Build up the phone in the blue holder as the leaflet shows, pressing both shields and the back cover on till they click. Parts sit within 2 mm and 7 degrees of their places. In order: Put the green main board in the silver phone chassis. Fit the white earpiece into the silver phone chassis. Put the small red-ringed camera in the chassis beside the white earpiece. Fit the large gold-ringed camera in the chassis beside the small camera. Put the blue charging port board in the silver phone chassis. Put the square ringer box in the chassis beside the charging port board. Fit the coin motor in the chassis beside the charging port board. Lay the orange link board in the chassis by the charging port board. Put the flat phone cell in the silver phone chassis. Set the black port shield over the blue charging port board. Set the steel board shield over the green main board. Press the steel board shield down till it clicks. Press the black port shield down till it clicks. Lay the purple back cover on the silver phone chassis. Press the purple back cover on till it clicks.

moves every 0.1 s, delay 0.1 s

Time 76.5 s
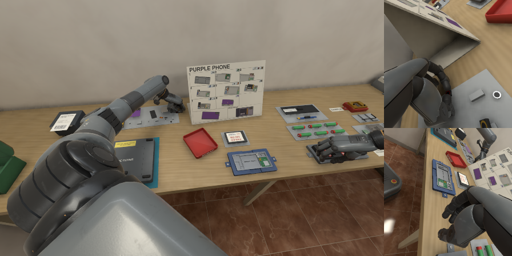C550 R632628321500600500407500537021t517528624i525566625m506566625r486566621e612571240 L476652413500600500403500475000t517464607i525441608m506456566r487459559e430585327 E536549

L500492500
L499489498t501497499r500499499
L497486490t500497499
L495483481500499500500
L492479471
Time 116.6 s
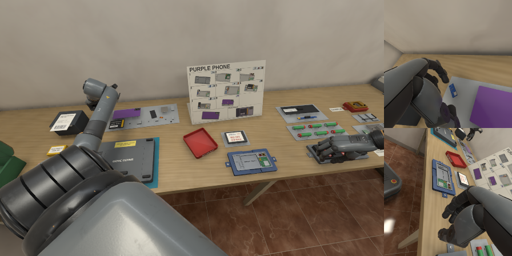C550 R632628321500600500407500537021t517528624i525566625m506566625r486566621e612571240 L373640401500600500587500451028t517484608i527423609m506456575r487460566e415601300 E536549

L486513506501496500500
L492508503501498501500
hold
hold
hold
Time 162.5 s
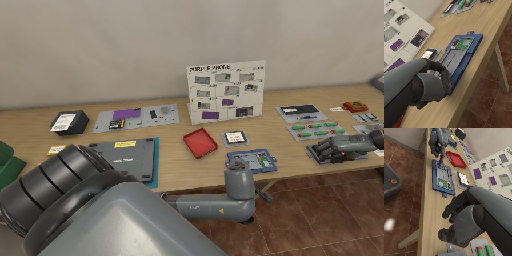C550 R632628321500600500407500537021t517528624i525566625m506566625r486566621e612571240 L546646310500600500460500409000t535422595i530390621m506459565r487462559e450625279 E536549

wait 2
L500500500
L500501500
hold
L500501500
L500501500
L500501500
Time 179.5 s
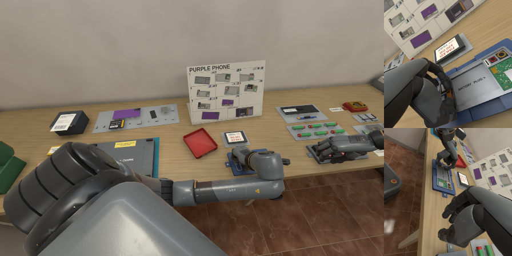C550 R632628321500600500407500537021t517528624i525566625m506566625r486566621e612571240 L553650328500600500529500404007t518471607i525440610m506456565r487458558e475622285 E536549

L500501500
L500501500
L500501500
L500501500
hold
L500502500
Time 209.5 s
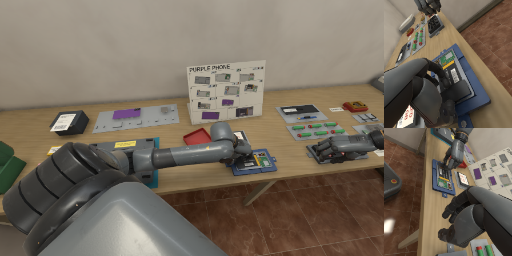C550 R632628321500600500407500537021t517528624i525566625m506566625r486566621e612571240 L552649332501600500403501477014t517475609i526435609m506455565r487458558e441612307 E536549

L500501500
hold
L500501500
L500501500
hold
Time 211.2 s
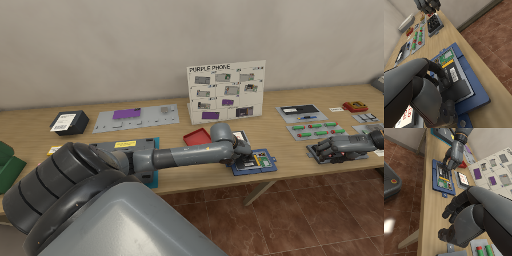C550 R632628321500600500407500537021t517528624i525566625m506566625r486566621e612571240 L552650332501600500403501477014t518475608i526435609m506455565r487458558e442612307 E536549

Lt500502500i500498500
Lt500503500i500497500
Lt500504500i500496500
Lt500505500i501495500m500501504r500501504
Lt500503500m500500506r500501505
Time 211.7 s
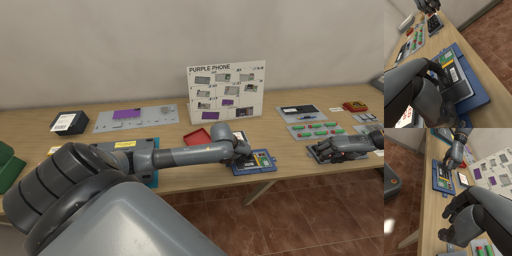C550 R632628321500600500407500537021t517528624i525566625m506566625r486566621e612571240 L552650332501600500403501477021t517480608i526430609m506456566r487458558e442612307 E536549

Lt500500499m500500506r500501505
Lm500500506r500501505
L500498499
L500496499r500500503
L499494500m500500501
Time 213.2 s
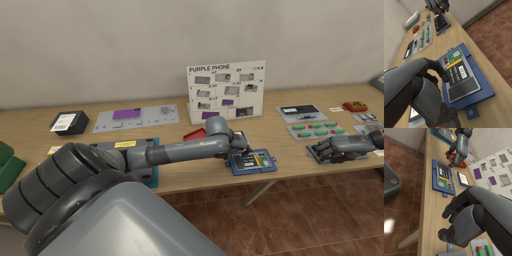C550 R632628321500600500407500537021t517528624i525566625m506566625r486566621e612571240 L546641335500600500405500470034t517488611i527419613m506456575r487460566e438611307 E536549

L457486522500485500500
L451490525500482500500
L448495526500480501500
L447498527500478501500
L447500527500477501500
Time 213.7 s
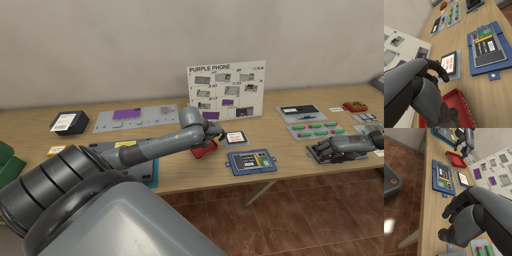C550 R632628321500600500407500537021t517528624i525566625m506566625r486566621e612571240 L520636348500600500419500441035t517488611i527419613m506456575r487460566e421607300 E536549

L448501529500476501500
L449500531500475500500
L452500534500475500500
L454501539500475501500
L459501544500475501500
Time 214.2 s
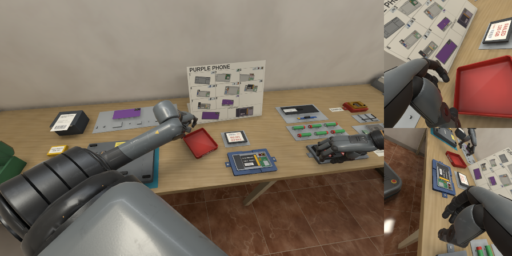C550 R632628321500600500407500537021t517528624i525566625m506566625r486566621e612571240 L492635365501600500455500411035t517488611i527419613m506456575r487460566e411605288 E536549

L463501547500475501500
L466501550500476501500
L469501552501477501500
L470502553501478501500
L471505552500479500500
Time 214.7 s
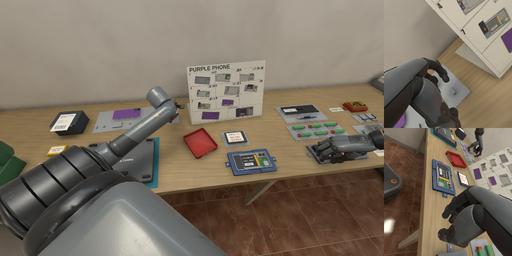C550 R632628321500600500407500537021t517528624i525566625m506566625r486566621e612571240 L470636394500600500503500400035t517488611i527419613m506456575r487460566e419607297 E536549

L474510548500482500500
L477514542501485501500e516495523
L482516534501489501500e513495519
L487516525501492500500
L491513517501494500500
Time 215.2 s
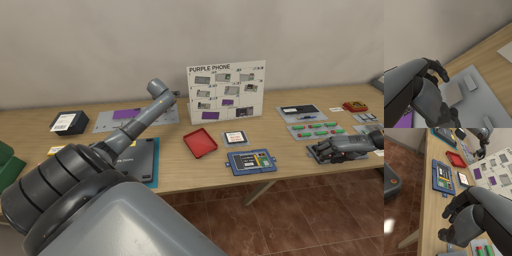C550 R632628321500600500407500537021t517528624i525566625m506566625r486566621e612571240 L458642414500600499527499404035t517488611i527419613m506456575r487459566e426605307 E536549

L495510511501496501500
L498505505
L500502501500500500500
hold
hold
L500505499501501500500
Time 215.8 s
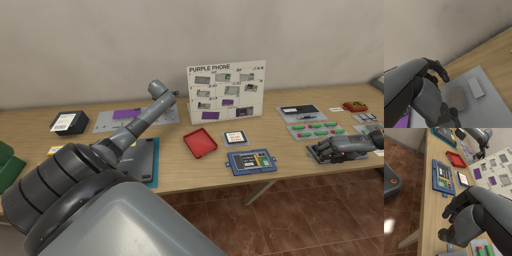C550 R632628321500600500407500537021t517528624i525566625m506566625r486566621e612571240 L456645418499600500532500405035t517488611i527419613m506456575r487459566e429604310 E536549

L499511497501501499500
L499512498500501499500
L499508499
L500505500
L500504500
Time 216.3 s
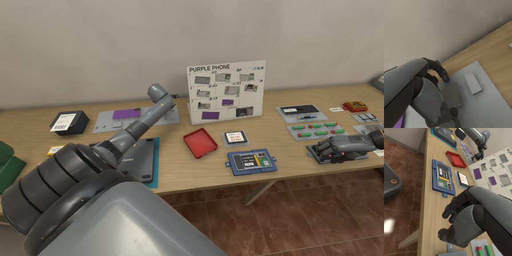C550 R632628321500600500407500537021t517528624i525566625m506566625r486566621e612571240 L456650417500600500531500405035t517488611i527419613m506456575r487459566e429606309 E536549

hold
hold
Lt500497496i500503496
Lt500495496i500505496
Li500505497
Lt500496499i500505499
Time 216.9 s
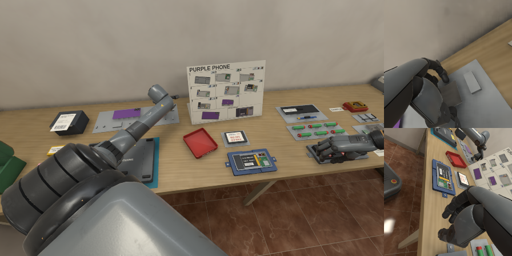C550 R632628321500600500407500537021t517528624i525566625m506566625r486566621e612571240 L455651417500600500531500405030t517485609i527422610m506456575r487459566e429606309 E536549

Lt500495500i500505500
Lt500495500i500505500
Lt500499500i500501500
Lt501497499i500503498m500500498r500500498
Lm500500497r500500497
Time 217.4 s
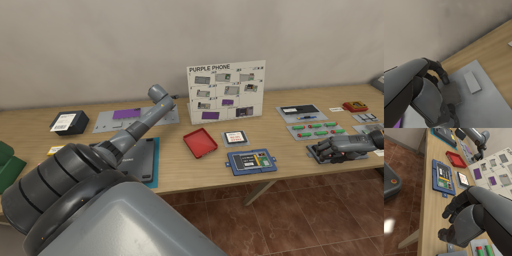C550 R632628321500600500407500537021t517528624i525566625m506566625r486566621e612571240 L455650417500600500531500405024t517482608i526426609m506456575r487459566e429606309 E536549

Lt501496499i500504499
Lt500496499m500500497r500500497
Lm500500497r500500497
Lm500500497
Lm500500497r500500497
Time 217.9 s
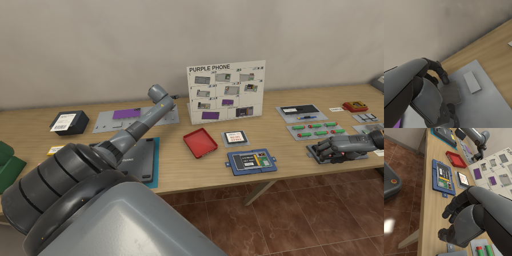C550 R632628321500600500407500537021t517528624i525566625m506566625r486566621e612571240 L455650417500600500531500405024t517481608i526426609m506456570r487459562e429606309 E536549

L500500500
L500499500m500500497r500499498
L500497500
L500495500
L500493500
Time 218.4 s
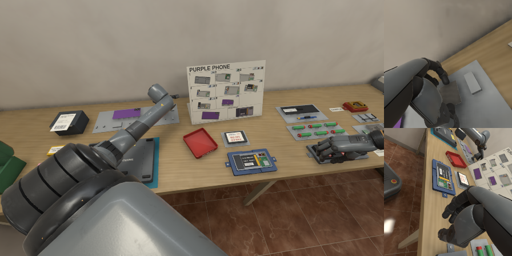C550 R632628321500600500407500537021t517528624i525566625m506566625r486566621e612571240 L456650417500600500531500405024t517481607i526426609m506456566r487459559e429606309 E536549

L501491498
L505486492
L511483485
L518481476
L523481468
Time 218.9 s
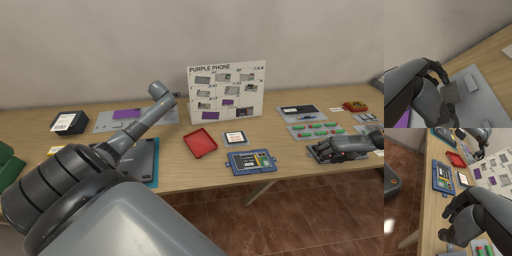C550 R632628321500600500407500537021t517528624i525566625m506566625r486566621e612571240 L459643412500600501531500405024t517481607i526426609m506456566r487458559e428606307 E536549

L529484460e495507485
L533488454
L537493451
L538497452
L542500454
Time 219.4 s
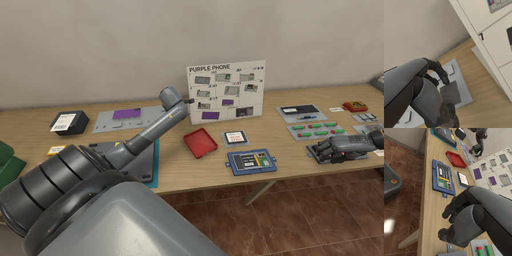C550 R632628321500600500407500537021t517528624i525566625m506566625r486566621e612571240 L479636387500600501531501405024t517481607i526426609m506456566r487458559e428612297 E536549

L546500457499501500500e515510494
L549500462e520509500
L551500466e528509503
L554501469e534509505
L555501471e538507507
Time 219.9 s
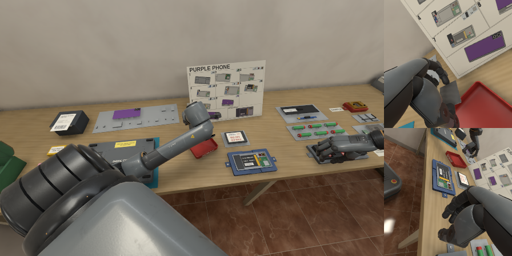C550 R632628321500600500407500537021t517528624i525566625m506566625r486566621e612571240 L503636368500600501530501405024t517481607i526426609m506456566r487458559e437617296 E536549

L555500473e540505506
L555499474e542503505
L556500473499501499500e543501503
L555500473e544499501
L555500473e545497499
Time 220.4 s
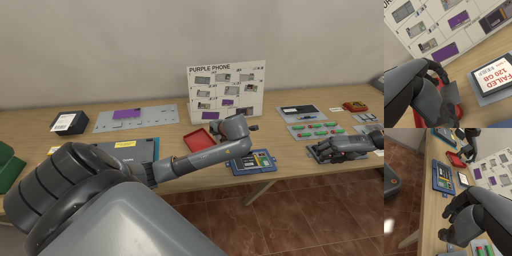C550 R632628321500600500407500537021t517528624i525566625m506566625r486566621e612571240 L534636353500600500529500404024t517481607i526426609m506456566r487458559e459619298 E536549

L555500473e545494497
L555502473e545491495
L554505474e544489493
L549509476500501500500
L543513478e532487496
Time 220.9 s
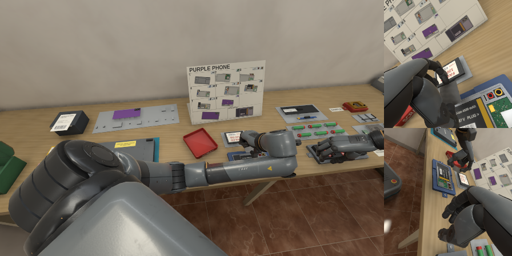C550 R632628321500600500407500537021t517528624i525566625m506566625r486566621e612571240 L564638338499600500529500404024t517481607i526426609m506456566r487458559e484615297 E536549

L535516482e523487504
L526517487e516487508
L517514492e510491506
L510510495e506494504
L504507497e502497504
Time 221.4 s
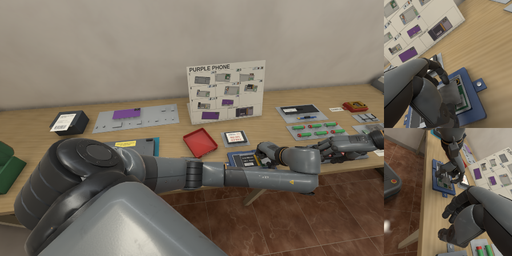C550 R632628321500600500407500537021t517528624i525566625m506566625r486566621e612571240 L580646331499600501529501404024t517481607i526426609m506456566r487458559e497608297 E536549

L501504499e499498504
L500502500
hold
hold
hold
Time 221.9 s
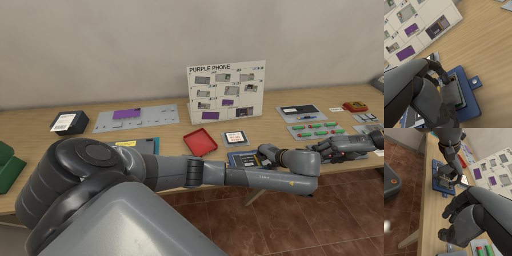C550 R632628321500600500407500537021t517528624i525566625m506566625r486566621e612571240 L580648330500600500529500404024t517481607i526426609m506456566r487458559e498607299 E536549

L499500500
L498502500
hold
L499502499
L500502499
hold
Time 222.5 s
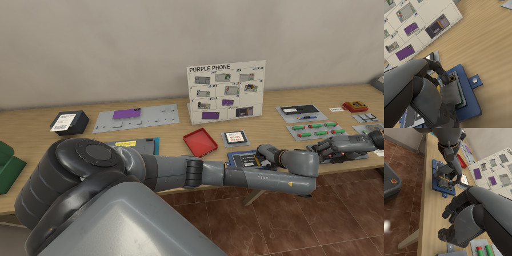C550 R632628321500600500407500537021t517528624i525566625m506566625r486566621e612571240 L580649330500600500529500404024t517481607i526426609m506456566r487458559e497608299 E536549

L500501500
hold
L500501500
L500501500
L500501500
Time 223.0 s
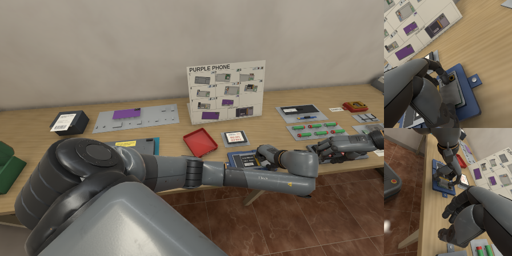C550 R632628321500600500407500537021t517528624i525566625m506566625r486566621e612571240 L580650330500600500529500404024t517481607i526426609m506456566r487458559e497608299 E536549

L500501500
L500501500499500500500
L500501500
L500502500
hold
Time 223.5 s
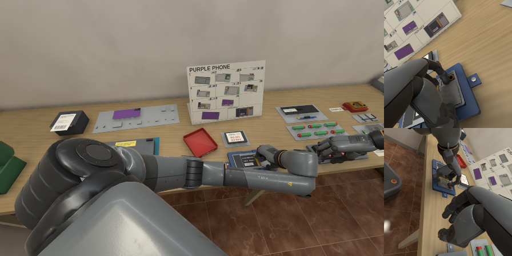C550 R632628321500600500407500537021t517528624i525566625m506566625r486566621e612571240 L580650330500600500529500404024t517481607i526426609m506456566r487458559e497608298 E536549

L500500500
hold
hold
hold
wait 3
L499500500t501500501i500501500m500500503r500500503
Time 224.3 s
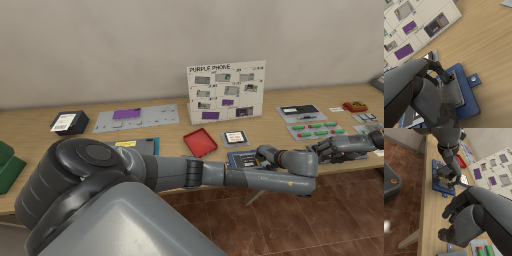C550 R632628321500600500407500537021t517528624i525566625m506566625r486566621e612571240 L580650330500600499529500404024t517481607i526426609m506456566r487458559e497608298 E536549

Lt500504501i500497500m500501507r500501506
Lt500505502i500495501m500501508r500502507
Lt500505501m500500506r500501505
Lt500505501
Li500498500
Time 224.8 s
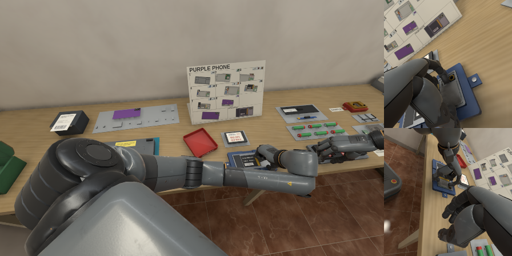C550 R632628321500600500407500537021t517528624i525566625m506566625r486566621e612571240 L580650330500600500529500404028t517484608i527423610m506457574r487460566e497608299 E536549

hold
L500501500
L500500500t500499500i500498501
L500498500
L500496500
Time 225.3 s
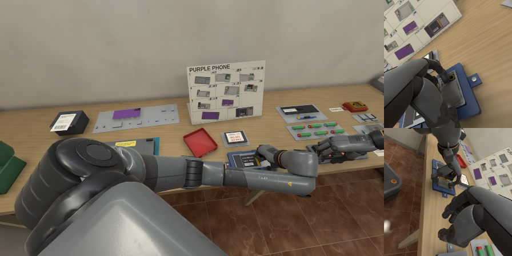C550 R632628321500600500407500537021t517528624i525566625m506566625r486566621e612571240 L580650330500600500529500404032t517487609i527421610m506456575r487460566e497608298 E536549

L500495501
L500493501i500501500
L500493500
hold
hold
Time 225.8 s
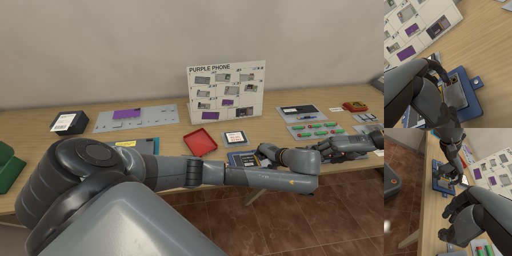C550 R632628321500600500407500537021t517528624i525566625m506566625r486566621e612571240 L580647330500600500529500404031t517486609i527421610m506456575r487460566e497608299 E536549

hold
L500498500
L500495500500501500500
L500492500500503500500
L499490500501507500500
L499491500501513500500
